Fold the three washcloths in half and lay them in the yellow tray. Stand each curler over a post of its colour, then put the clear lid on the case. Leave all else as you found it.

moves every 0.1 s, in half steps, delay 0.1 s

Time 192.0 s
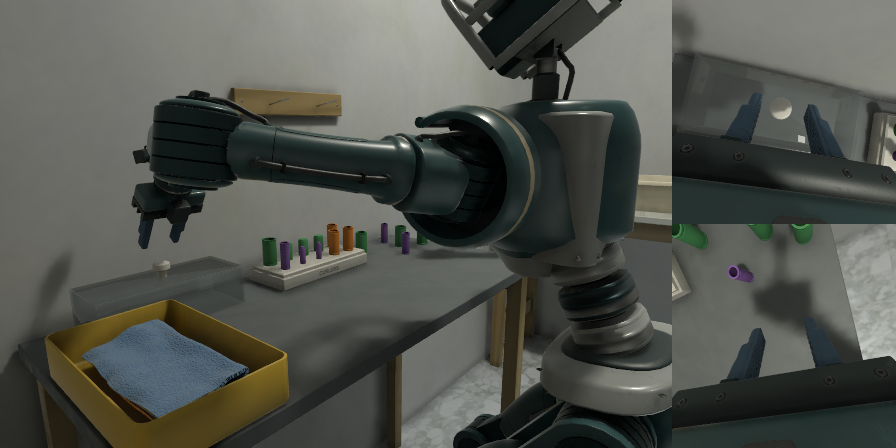C511 R577547559470594515576514563047e662521536 L412546459457582539567500574050e463500368

R450520510497504510500e466530518
R443518507499502510500e461524520
R437516505501500508500e459516521
R435512502501498508500e453510523
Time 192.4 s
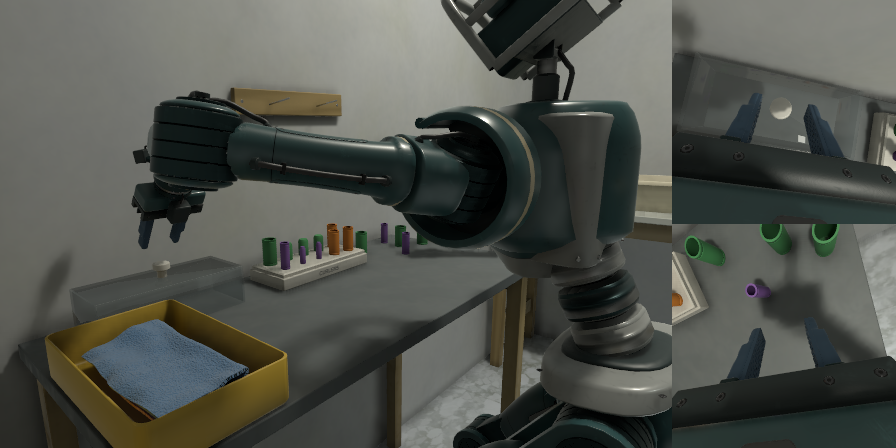C511 R566551562463592514576521561047e655528540 L412546459457582539567500574050e463500367

R432508498503496506500e453506523
R430506498507496505500e447500524
R430502496509496505500e449494522
R434498496510494503500e451488520
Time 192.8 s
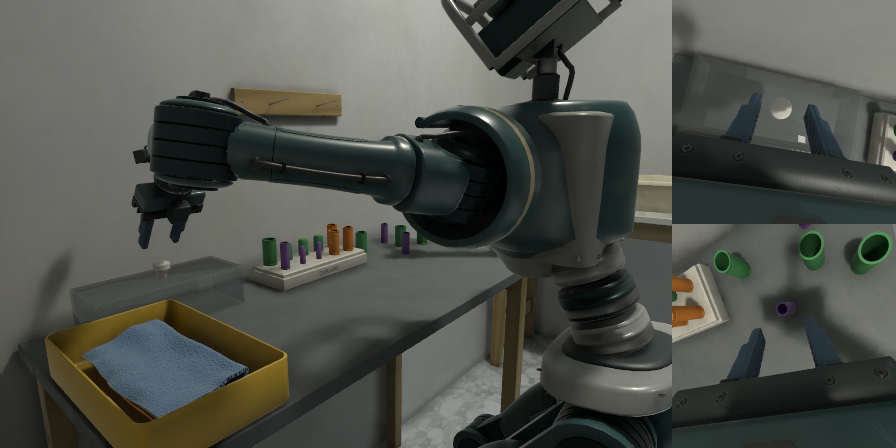C511 R549553562458589516574523564047e641529547 L412546459457582539567500574050e463501368

R438494495512494501500e447476520
R440492497514494500500e452474518
R446490500516494500500e454472515
R452488500516494500500e462472512
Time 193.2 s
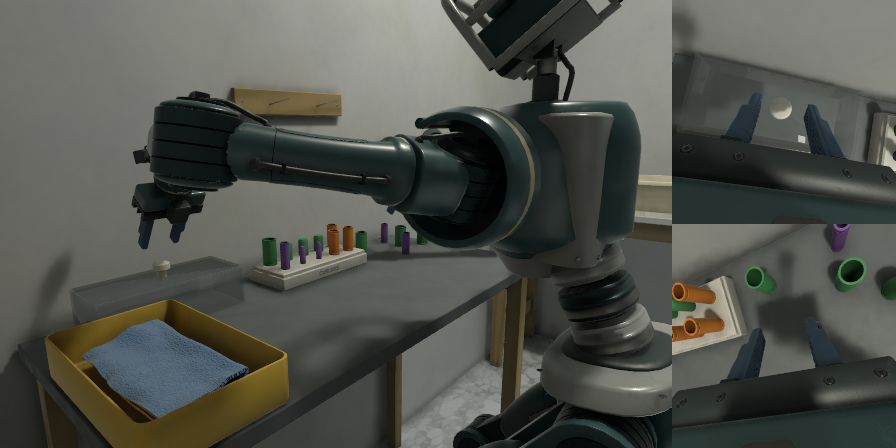C511 R537552561457588522571518568047e632526550 L412546459457582539567500574050e463501368

R460486501516496500500e463466510
R466486502516496498500e465464508
R469486504514496498500e471470505 Le500496500
R475486505512498499500e475472503
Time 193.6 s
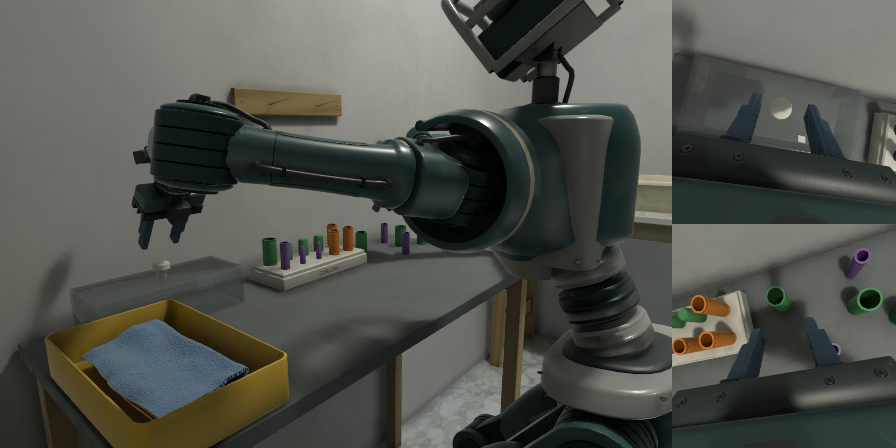C511 R527550562457585531569508572047e623518553 L412547459457582539567500574050e463501367

R481490506512498499500e482476502
R487492507510498499500e488484503
R489492505506500499500e490486501
R494496501504500500500e492490499
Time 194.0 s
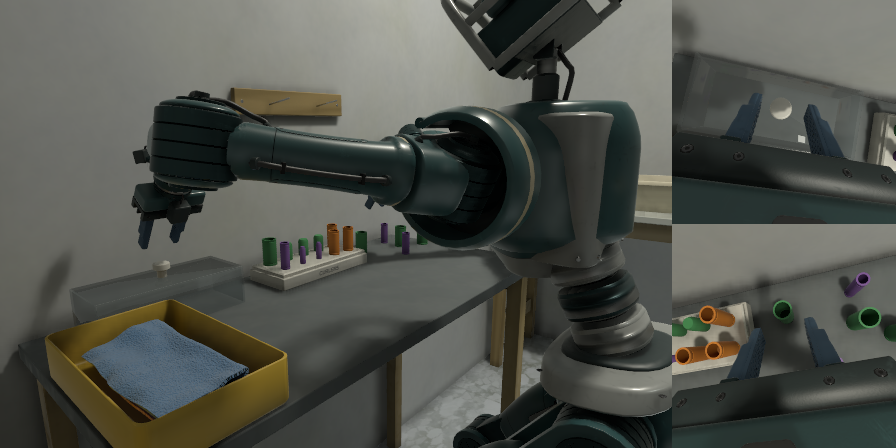C511 R523547563458582537567501574047e619513553 L412546459457582539567500574050e463500368

hold
hold
hold
hold
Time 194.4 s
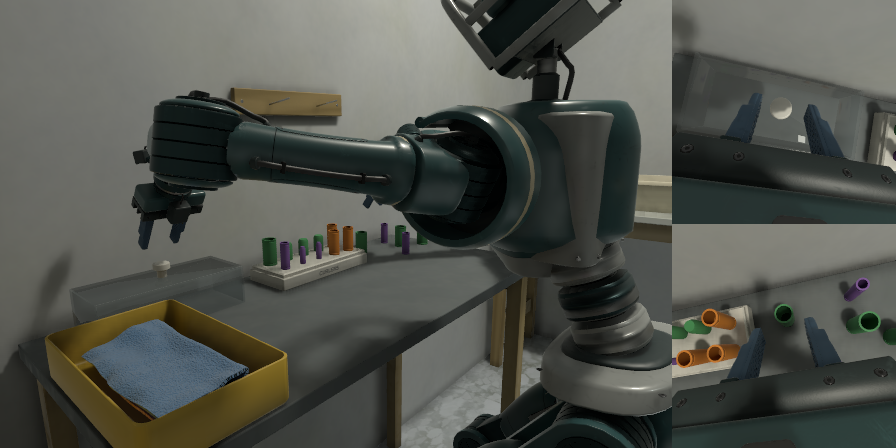C511 R522547563457582539567500574047e618512553 L412546459457582539567500574050e463500367

R496504504
R491510507
R487516511
R482518512
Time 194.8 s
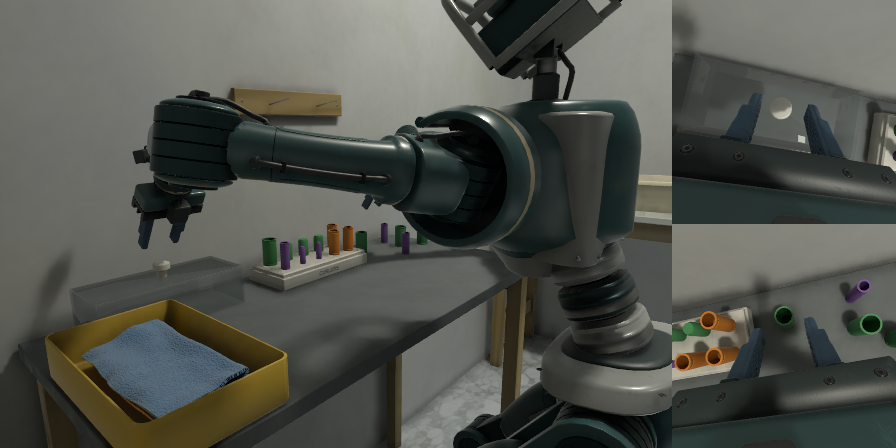C511 R520548564457582539567500574047e618512553 L412546459457582539567500574050e463500367

R480520512
R482522512
R485522510
R485522510
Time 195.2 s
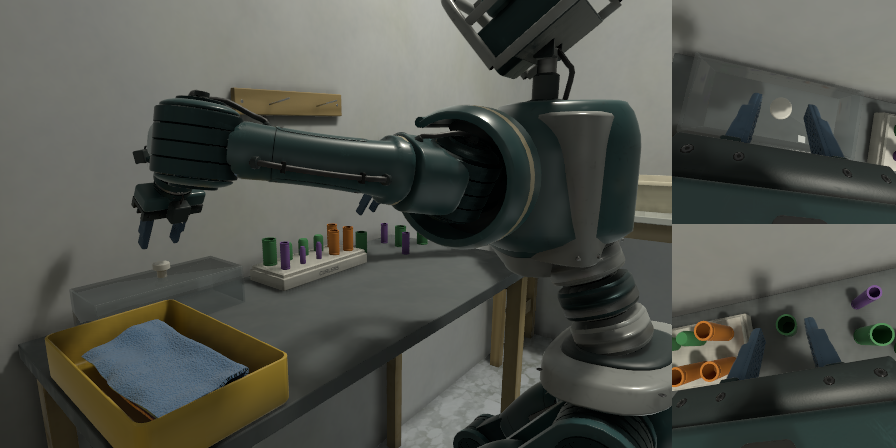C511 R516553567457582539567500574047e614515553 L412546459457582539567500574050e463500368

R487524509
R489524509
R491526507
R493524507500500498500
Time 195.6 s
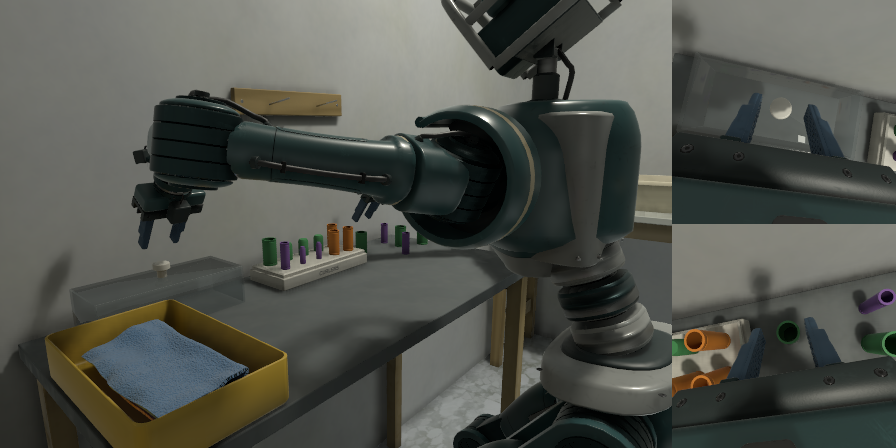C511 R514558569457582539567500574047e612517553 L412546459457582539567500574050e463500368

R493520505
R496514504
hold
hold
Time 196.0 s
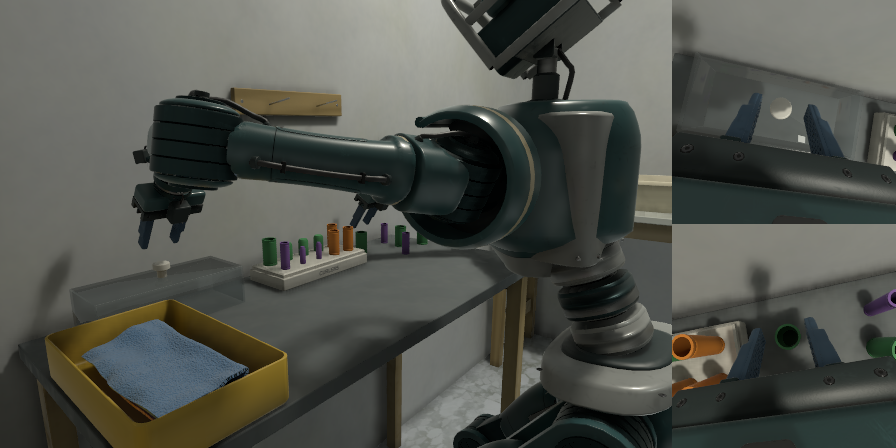C511 R512562570458582539567500574047e610518553 L412546459457582539567500574050e463500368

hold
R500502500
R500506500
R500512500
R500516500
R498520500500500502500
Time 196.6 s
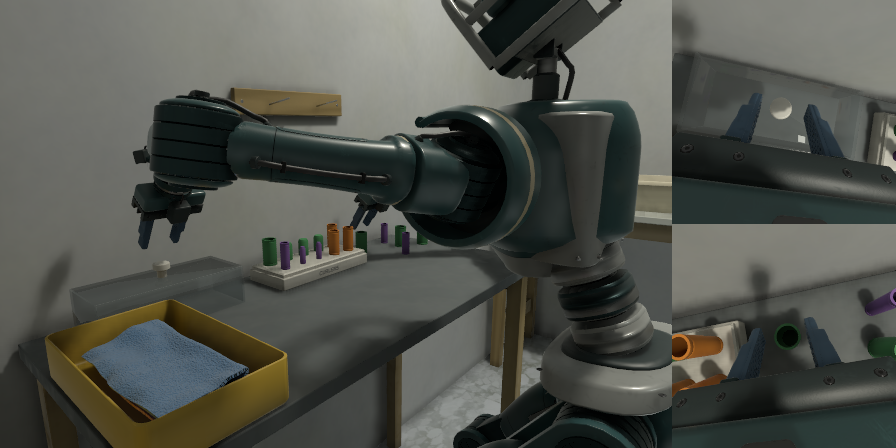C511 R512564570458582539568500574047e610519553 L412546459457582539567500574050e463500368

R498524498
R500528500
R500528500
R500524500
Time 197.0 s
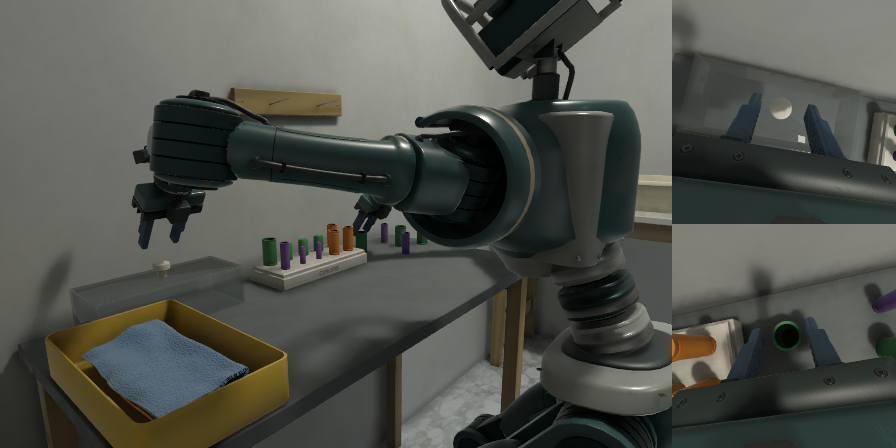C511 R512568570458582539568500574047e610521553 L412546459457582539567500574050e463500368

R500518500
R500508500
hold
hold
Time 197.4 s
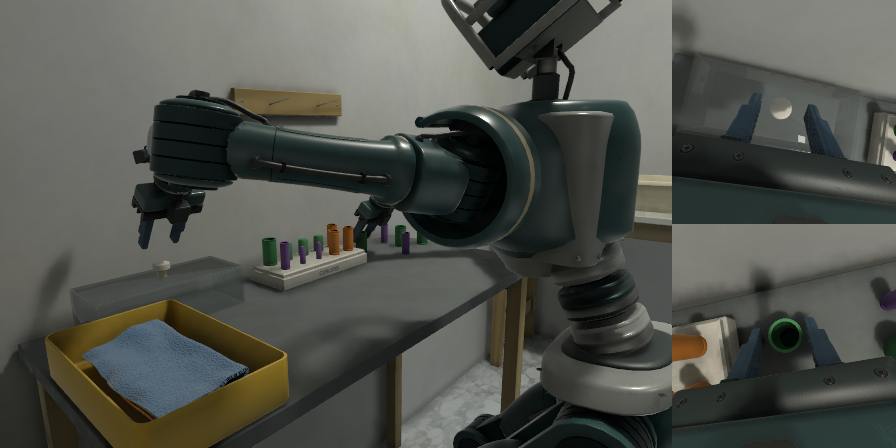C511 R512572570458582539568500574047e610523552 L412546459457582539567500574050e463500368

R500500500500500500495
hold
R500500500500500500495
R500500500500500500495
hold
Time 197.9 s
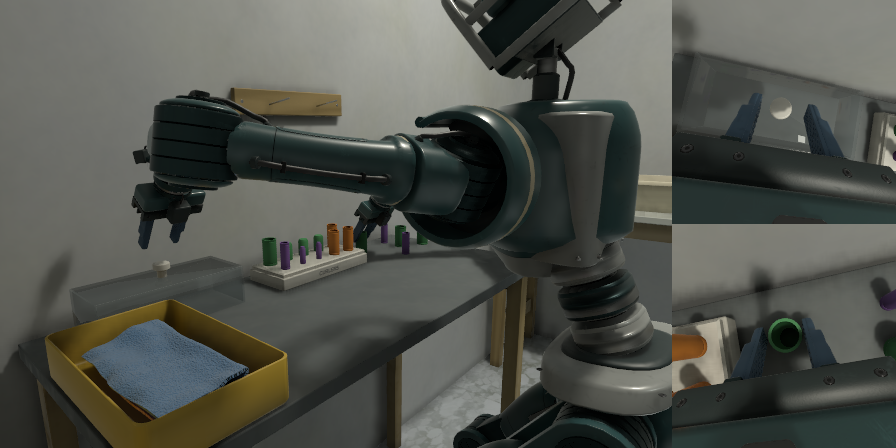C511 R512572570458582539568500574038e610523552 L412546459457582539567500574050e463500368

R500500500500500500495
hold
R500500500500500500495
hold
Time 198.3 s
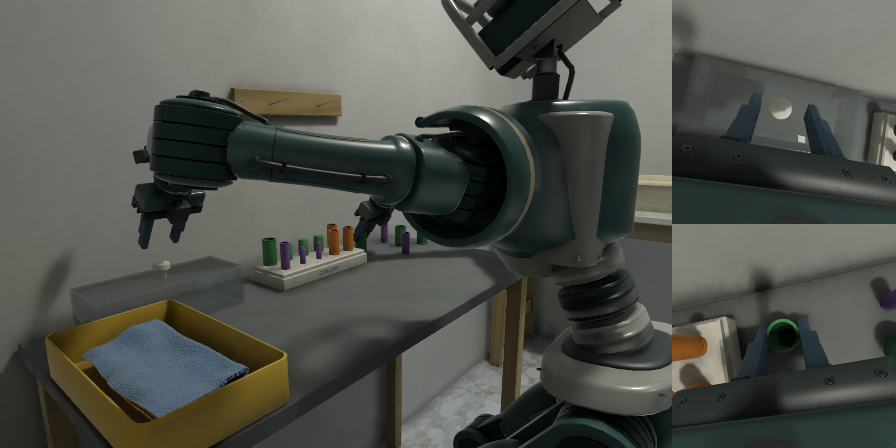C511 R512572570458582539568500574032e610523552 L412546459457582539567500574050e463500368

hold
hold
R500500500500500500505
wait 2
R500496500
R500492500
R500486500
R500480500e500484502
R500476500
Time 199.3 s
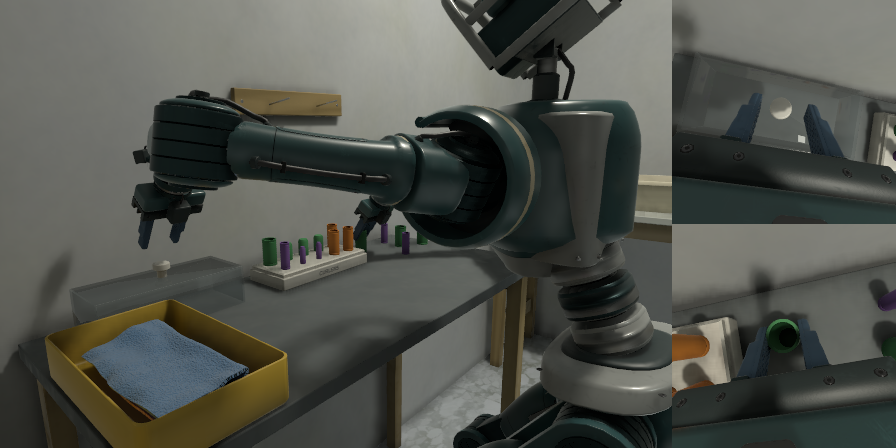C511 R512570570457582539568500574032e610521553 L412546459457582539567500574050e463500367

R500474500
R500470500
R498464500
R496458498
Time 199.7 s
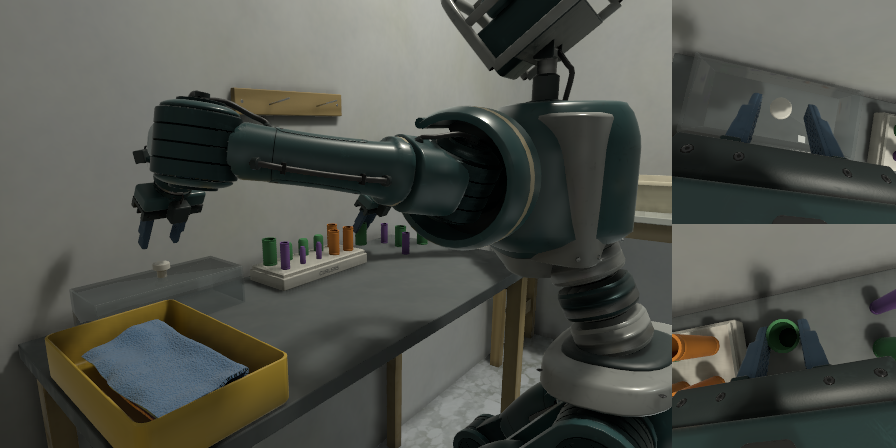C511 R512565570457582539568500574032e610519553 L412546459457582539567500574050e463500367

R495456493
R493456491
R489454491
R485454488
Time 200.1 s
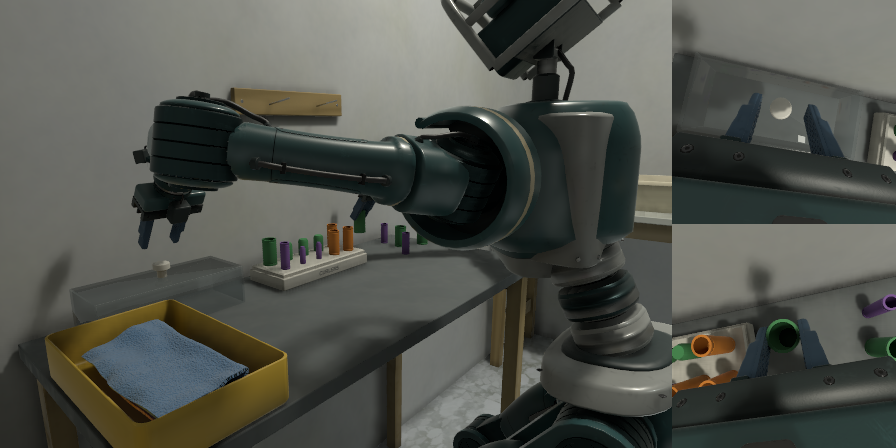C511 R511555569457582539567500574032e609516553 L412546459457582539567500574050e463500368

R482454482
R478460477
R477470477
R473484475
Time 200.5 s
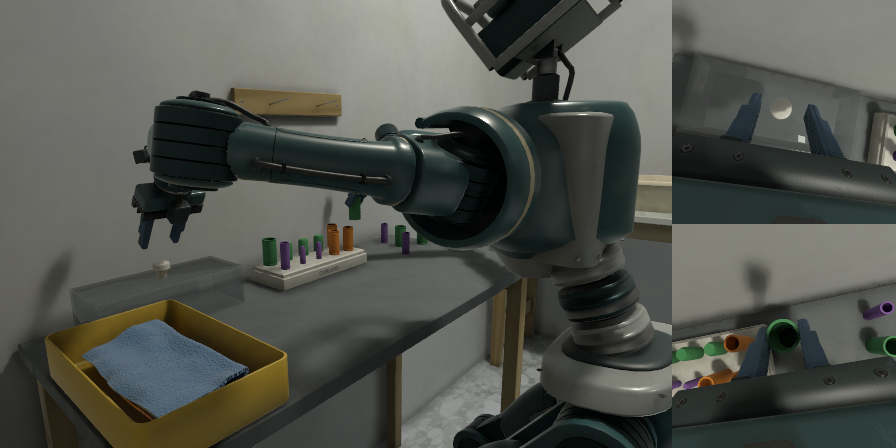C511 R507545565457582539567500574032e604512552 L412546459457582539567500574050e463500368

R473494473
R473500471
R471500470e469492492
R468500468e465488490
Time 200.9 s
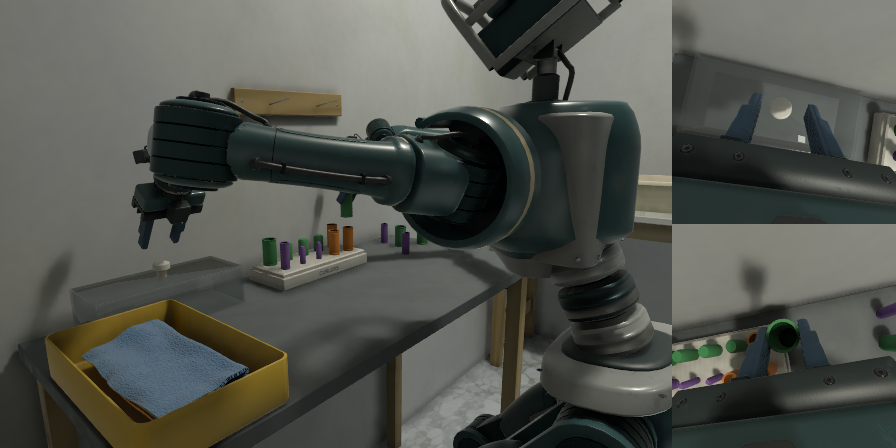C511 R501543558458582539567500574032e596510551 L412546459457582539567500574050e463500368

R468500466
R466500466
R466500466
R466500464
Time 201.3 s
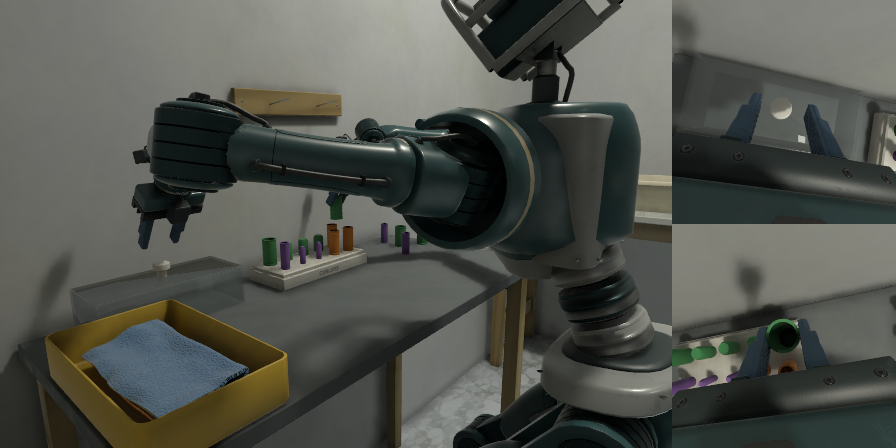C511 R493543551458582538567500574032e587509548 L412546459457582539567500574050e463501368

R464500462
R462500461
R464500462502500500500
R464500462
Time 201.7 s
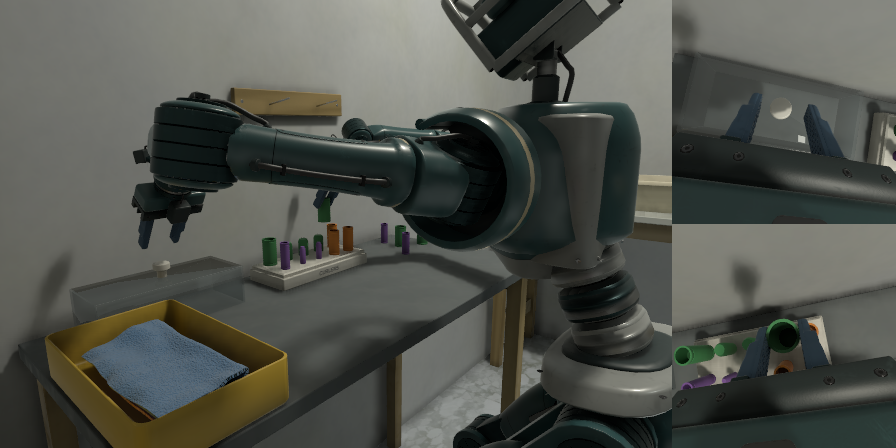C511 R486543543458582538567500574032e580509545 L412546459457582539567500574050e463501368

R464500464
R464500464
R464500464
R466500464
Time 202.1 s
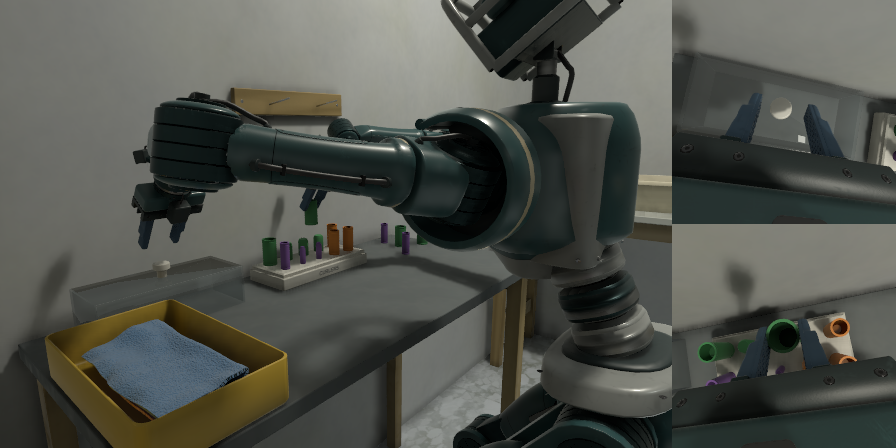C511 R477544534458582539568500574032e569508538 L412546459457582539567500574050e463501368

R468498466
R468498468
R469500468
R473506471
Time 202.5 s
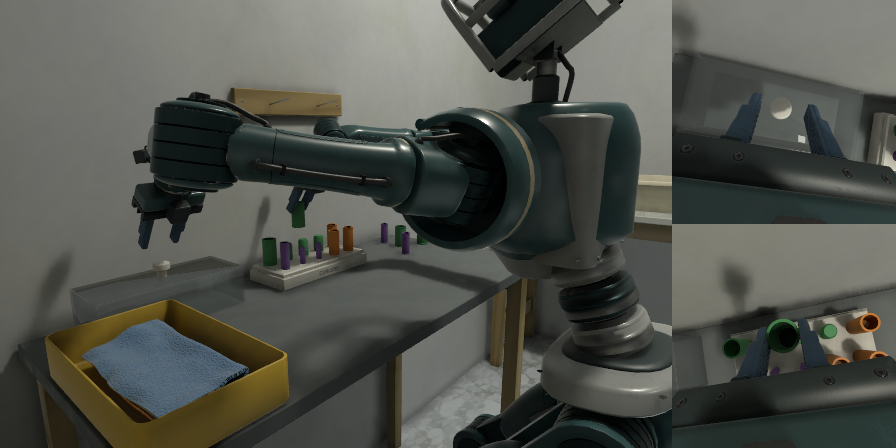C511 R471543528458582539568500574032e563508533 L412546459457582539567500574050e463501368

R477512475
R484516482
R489520489
R493522493
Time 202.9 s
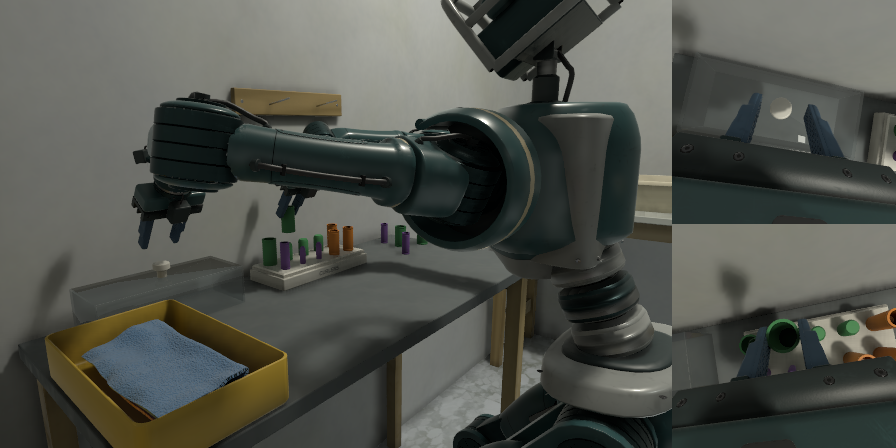C511 R465546522458582539568500574032e557509528 L412546459457582539567500574050e463501368

R496520498
R500514500
R500512500
hold
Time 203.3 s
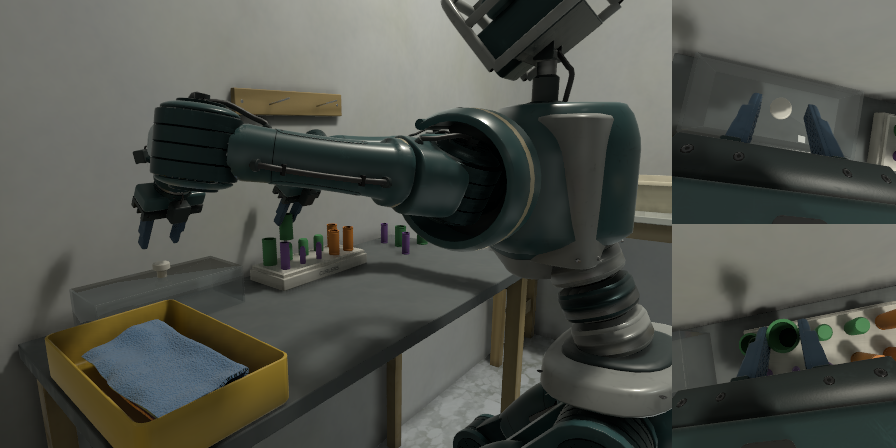C511 R465550521458582539568500574032e557511528 L412546459457582539567500574050e463501368

hold
hold
R500502498
R500504498
R500508498
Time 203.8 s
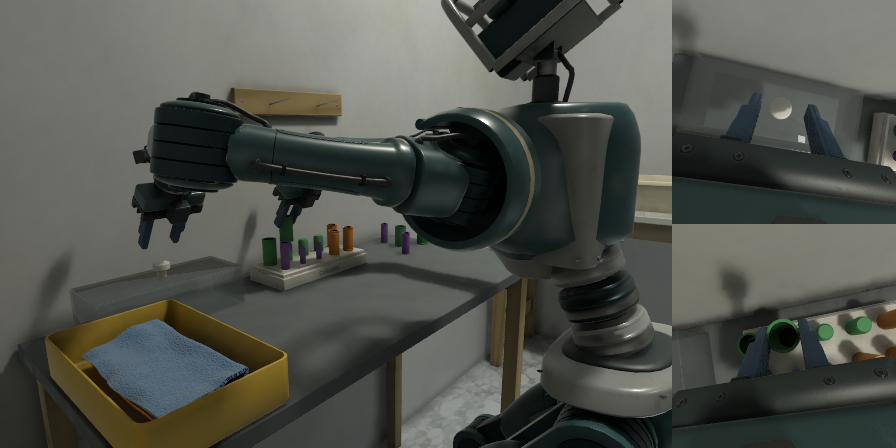C511 R465551521458582539568500574032e557511528 L412546459457582539567500574050e463501368

R500508500
R500510500
R500510500
R500510500
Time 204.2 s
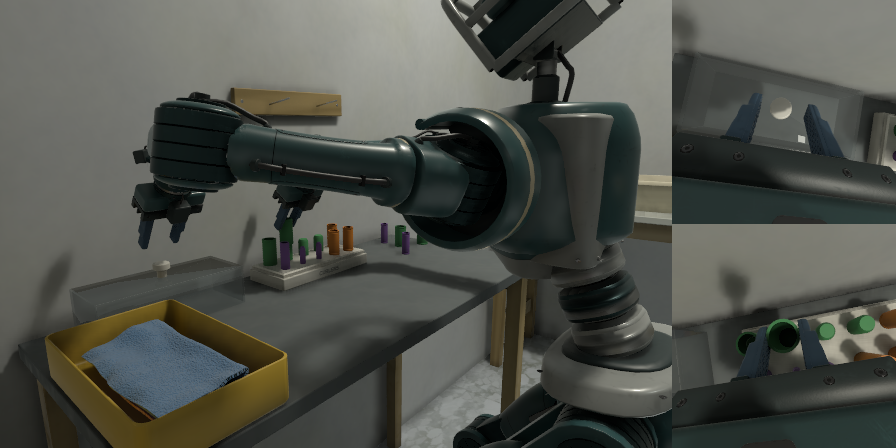C511 R465553521458582539568500574032e557512528 L412546459457582539567500574050e463501368

R500510500
R500510500
R500510500
R502512500
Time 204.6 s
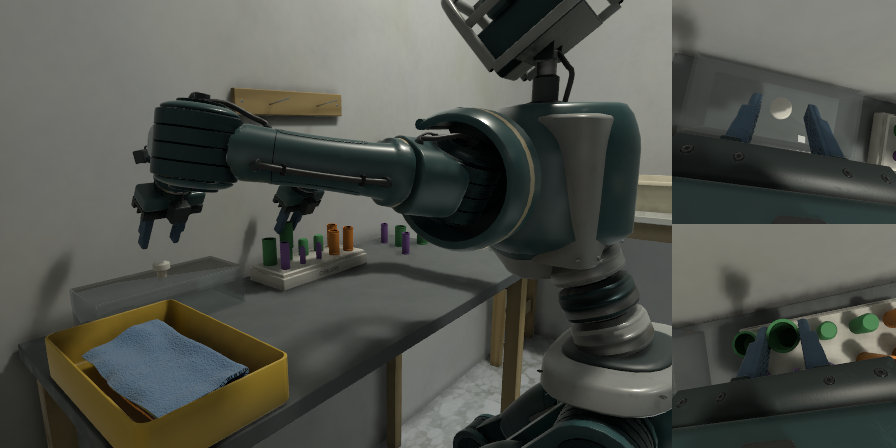C511 R465555521458582539568500574032e557513528 L412546459457582539567500574050e463501367

R500512500
R500510500
R500510500
R500510500
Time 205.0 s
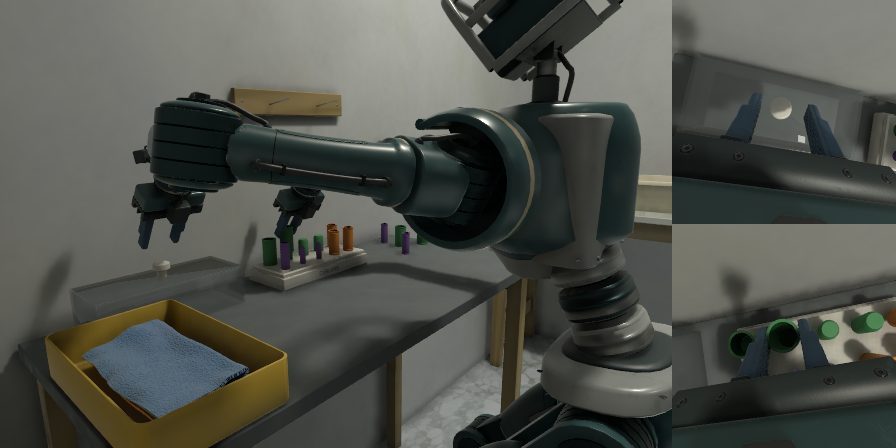C511 R465558521458582539568500574032e557515528 L412546459457582539567500574050e463501368

R500510502
R500510500
R500510500
R500510500
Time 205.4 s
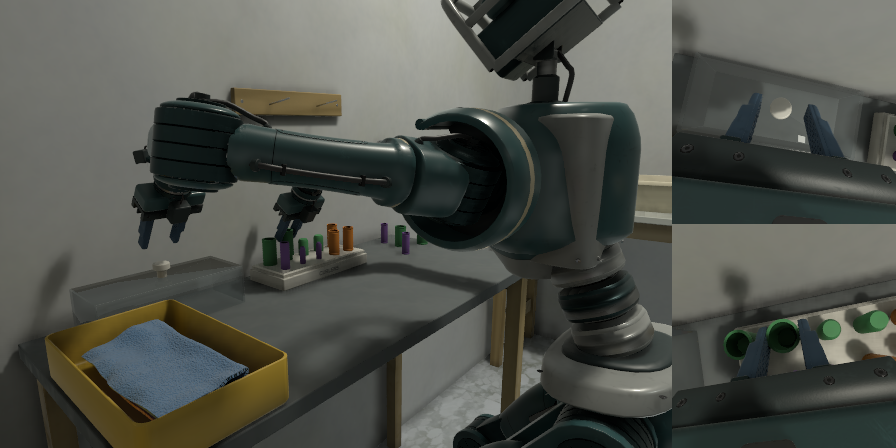C511 R465560521458582539568500574032e557516528 L412546459457582539567500574050e463501368

R500510500
R500510500
R500510500
R500510500
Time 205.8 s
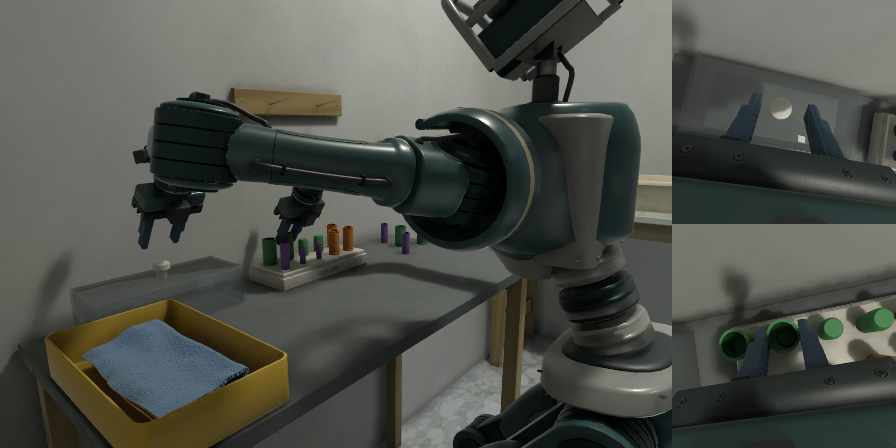C511 R465562521458582539568500574032e557517528 L412546459457582539567500574050e463501368

R500510500
R500500500
hold
hold
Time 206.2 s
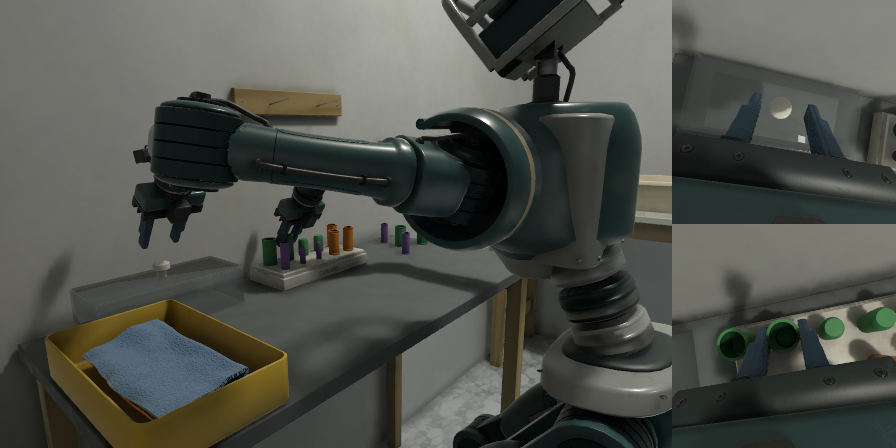C511 R465563521458582539568500574032e557517528 L412546459457582539567500574050e463501367

hold
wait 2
R500500500500500500510
R500500500500500500506
hold
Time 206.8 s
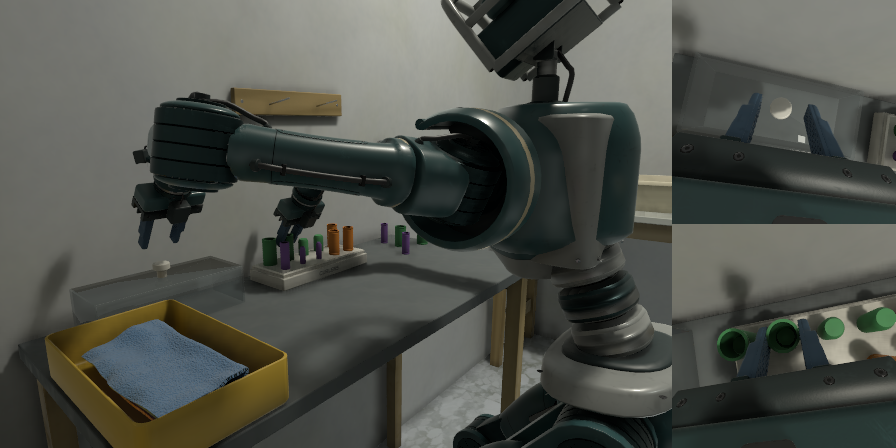C511 R465563521458582539568500574032e557517528 L412546459457582539567500574050e463501368

hold
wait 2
R500496500
R500490500
R500484500
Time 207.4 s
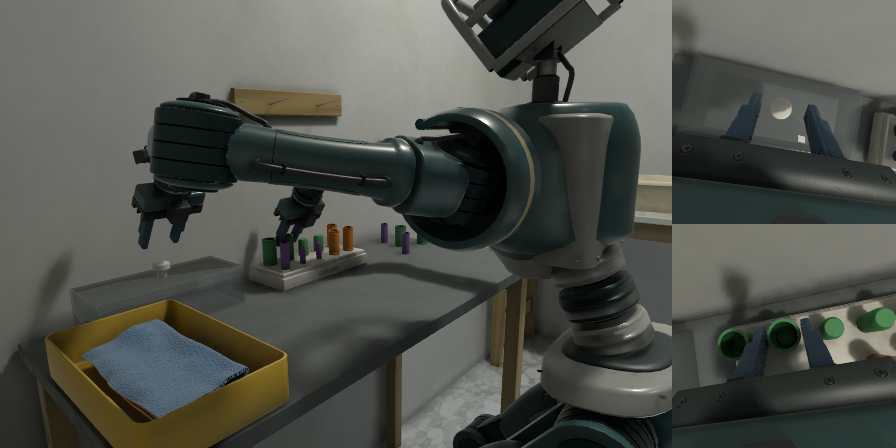C511 R465562521458582539568500574038e557517528 L412546459457582539567500574050e463501368

R502480498
R502478498
R502474500500500500507
R507470505
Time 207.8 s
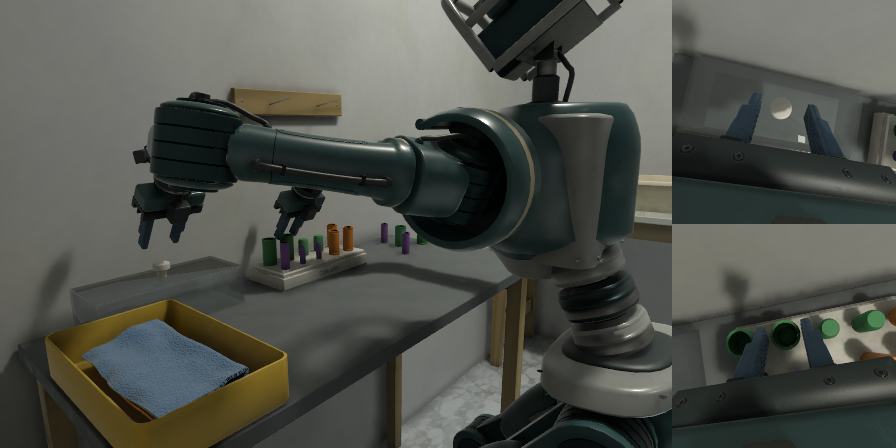C511 R465557521458582539568500574038e557515528 L412546459457582539567500574050e463501368

R513468510
R518478514
R524490517
R529496524
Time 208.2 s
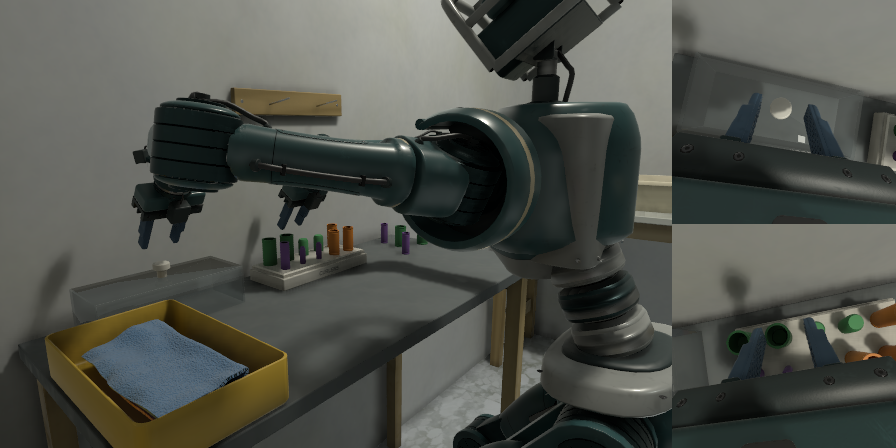C511 R468552523458582539568500574045e560512531 L412546459457582539567500574050e463501368

R533496528
R537496530
R540498533
R542498535
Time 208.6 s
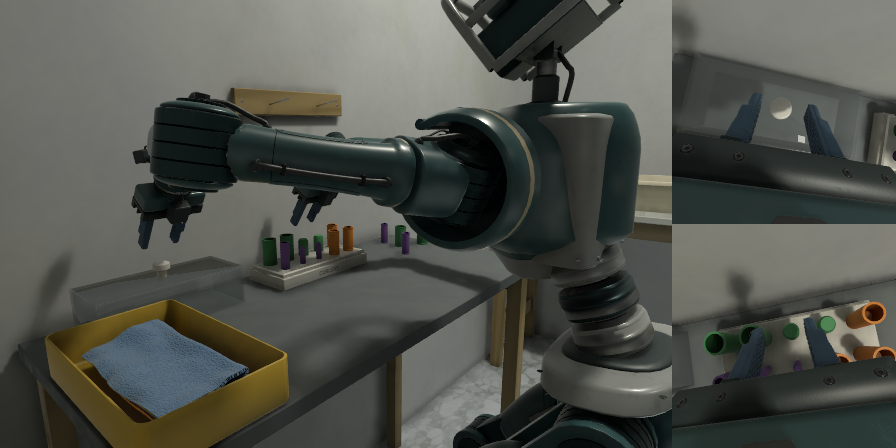C511 R476551529458582539567500574045e567512537 L412546459457582539567500574050e463501367

R544500537
R544500539
R544500539
R544500537
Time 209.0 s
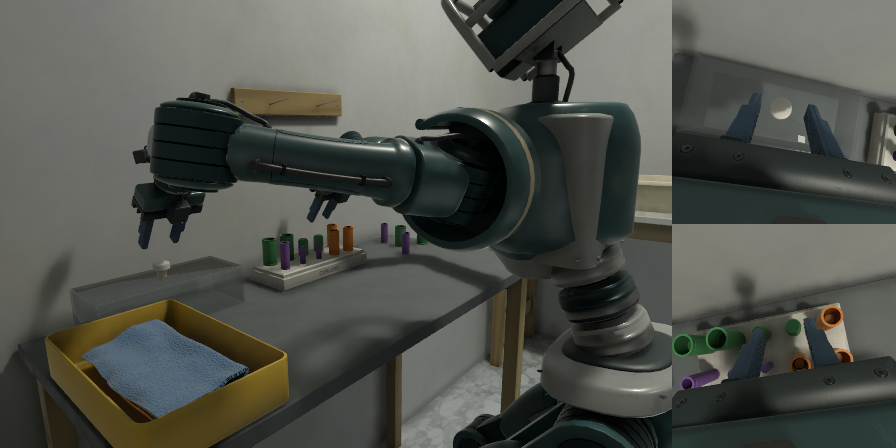C511 R487551539458582539567500574045e580512545 L412546459457582539567500574050e463501367

R544500537
R542500537
R540500535
R540502535
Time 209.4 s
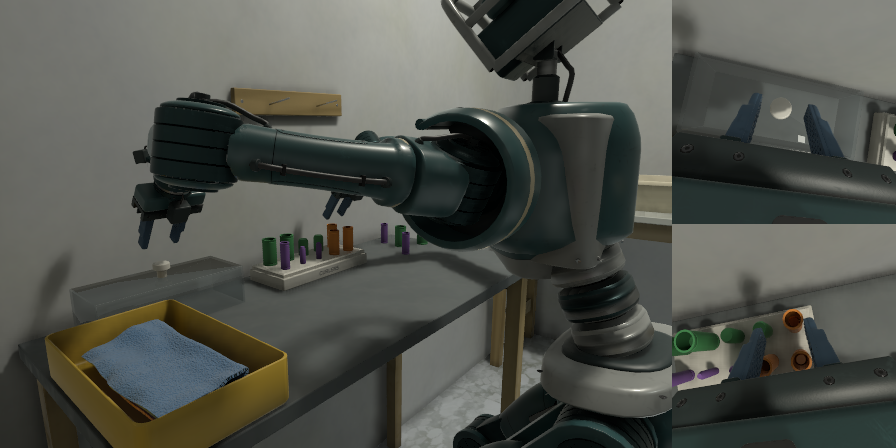C511 R495551546457582539567500574045e588513548 L412546459457582539567500574050e463501367

R540504535498500500500
R540504535
R538504535
R538506535
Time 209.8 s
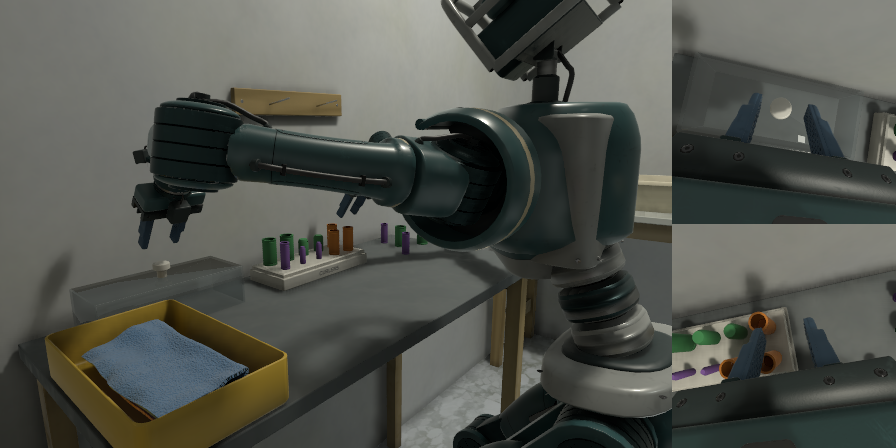C511 R505551554457582538567500574045e601514552 L412546459457582539567500574050e463501367

R538506535e545500507
R538506535e546498505
R540506535e546500503
R540508535e544500503
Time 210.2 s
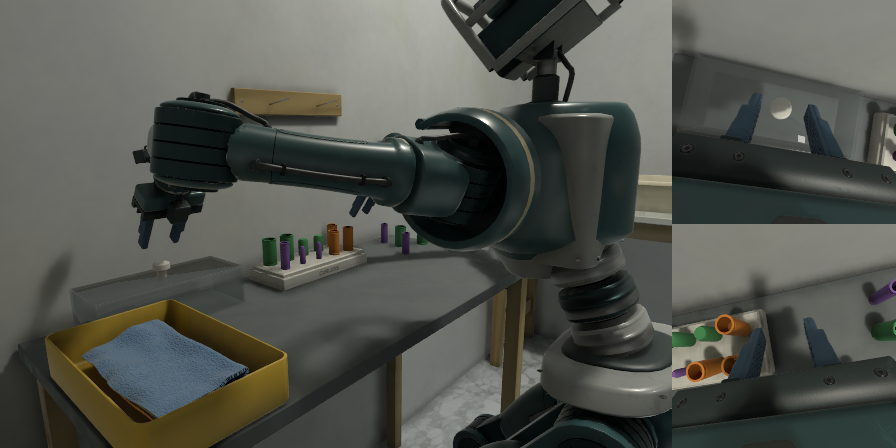C511 R513552561457582539567500574045e609514553 L412546459457582539567500574050e463501367

R538508535
R538506535
R538508535
R538508535
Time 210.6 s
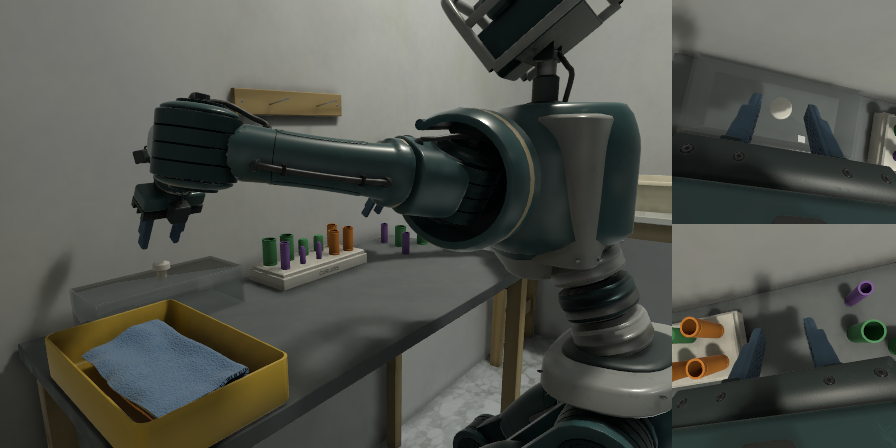C511 R523554570457582539567500574045e621515553 L412546459457582539567500574050e463501367

R538508537
R538508537
R538508537
R536510534
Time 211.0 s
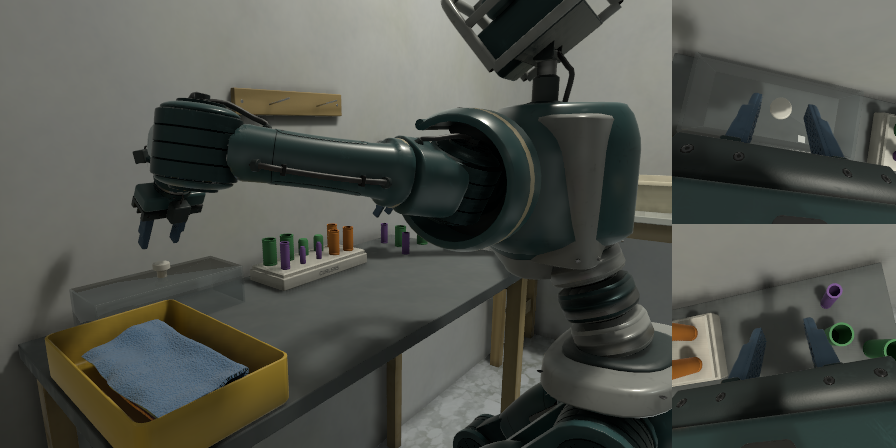C511 R531556578457582539567500574045e629516552 L412546459457582539567500574050e463501367

R535510530
R531510528
R525510523
R522512521
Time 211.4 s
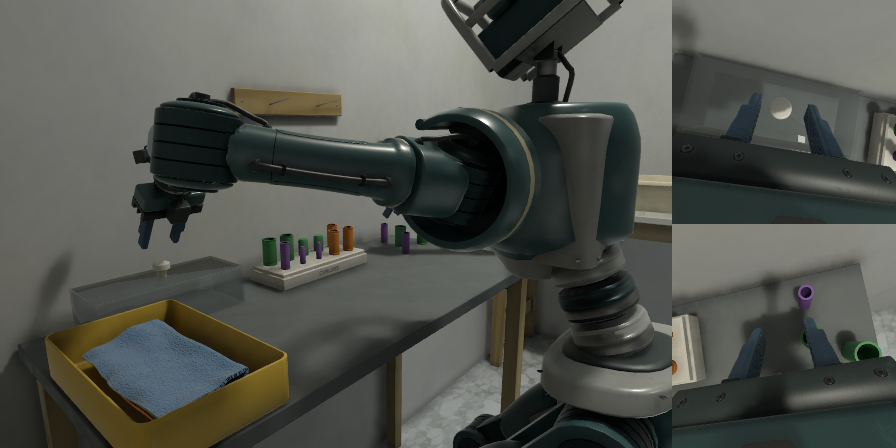C511 R538558584457582539567500574045e635517550 L412546459457582539567500574050e463501367

R520514516
R516514514
R511512511
R509510507
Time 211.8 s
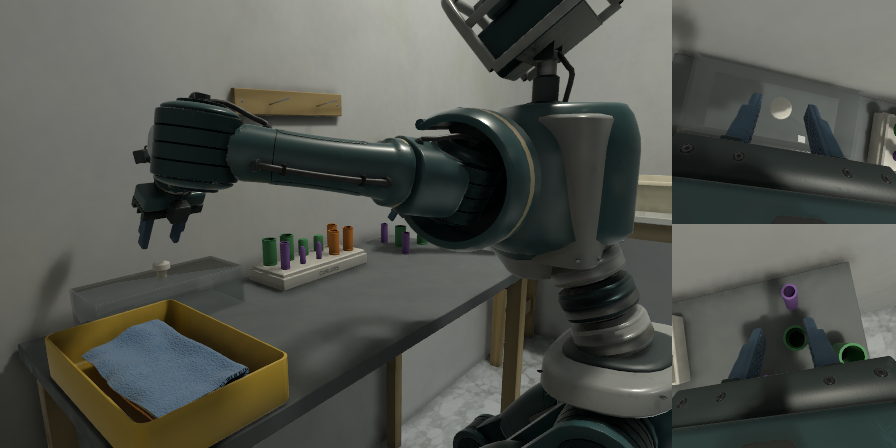C511 R541561587457582539567500574045e638517549 L412546459457582539567500574050e463501367

R507508505
hold
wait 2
R500502500
R502506502
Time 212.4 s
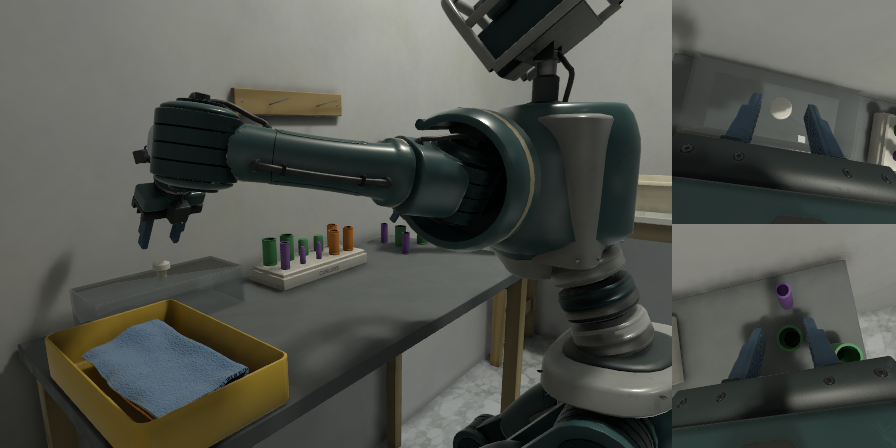C511 R542562588457582539567500574045e639518549 L412546459457582539567500574050e463501368

R502512502
R504516500
R504520500
R502524502
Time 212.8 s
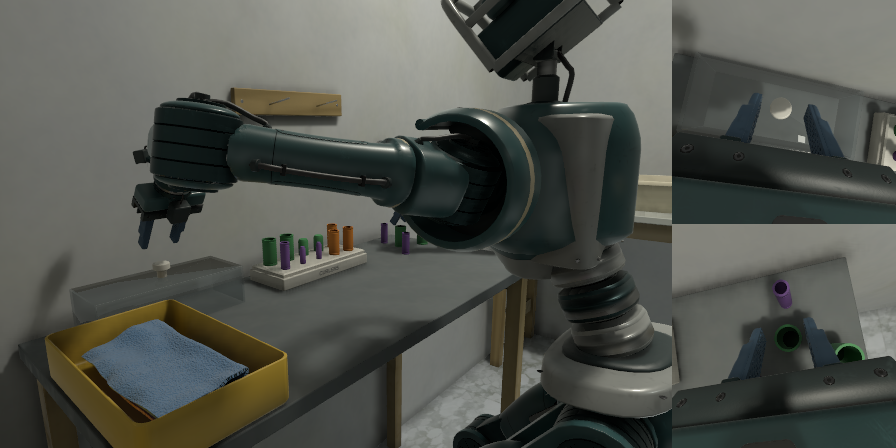C511 R543564588457582539568500574045e639518549 L412546459457582539567500574050e463501368

R502528502
R502528500498500498500
R500522500
R500516498
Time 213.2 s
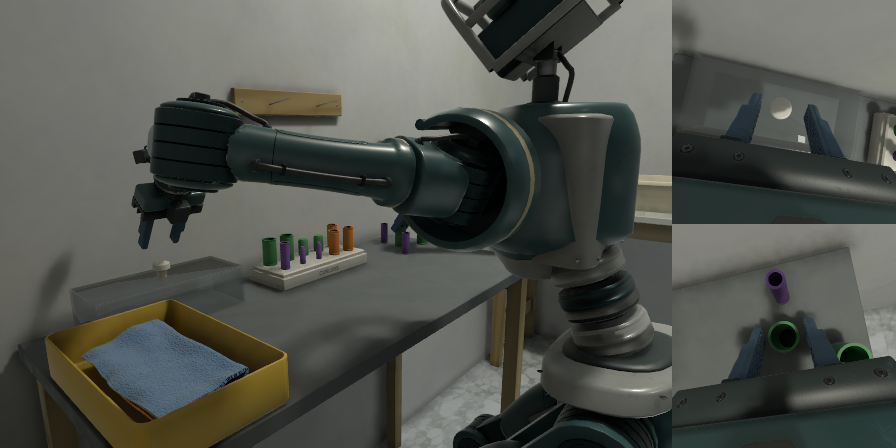C511 R543570589458582539568500574045e639520549 L412546459457582539567500574050e463501368

hold
R500502500
hold
hold
R500500500500500500495
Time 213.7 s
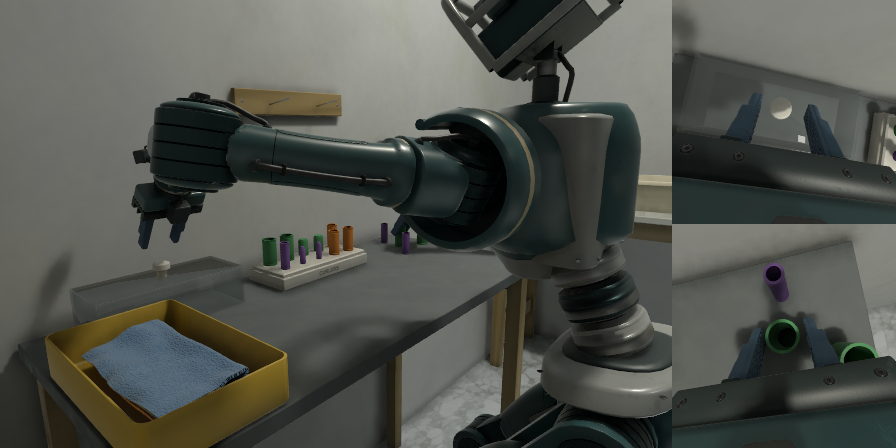C511 R543572588458582538568500574045e638520549 L412546459457582539567500574050e463501368

hold
hold
R500500500500500500495
hold
